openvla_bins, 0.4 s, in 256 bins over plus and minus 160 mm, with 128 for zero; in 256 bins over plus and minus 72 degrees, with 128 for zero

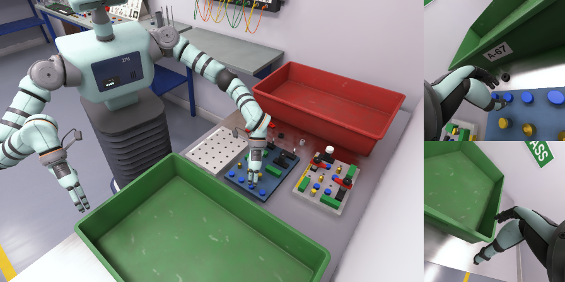R -372 153 727, 3 74 67, 57 54 -62, 81, tips 13 -10 103, 18 89 104, 3 90 105. L 142 131 911, 3 74 67, 6 -67 74, 33, tips 13 -17 104, 20 -62 105, 5 -63 105. Base. Camera 783, -3 -74 -67

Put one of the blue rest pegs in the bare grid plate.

128 128 128 128 128 128 255 128 128 128 128 128 128 128 128 128 129 131 130 128 129 129 107 128 128 128 128 128 128 128 128 128 128 128 128
